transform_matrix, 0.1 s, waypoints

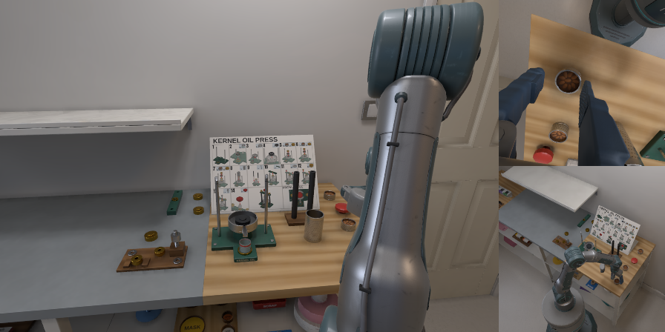R 404 -220 47, 0 0 -100, -1 100 0, 60. Base. Camera -180 167 515, 93 -8 -35, -9 -100 -1
matrix: -1.000 -0.007 0.004 0.404 -0.007 1.000 -0.004 -0.220 -0.004 -0.004 -1.000 0.047; gripper: 0.060
base: 0.000 0.000 0.000

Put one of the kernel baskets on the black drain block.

matrix: -1.000 -0.007 0.004 0.404 -0.007 1.000 -0.003 -0.220 -0.004 -0.004 -1.000 0.047
base: 0.000 0.001 0.000
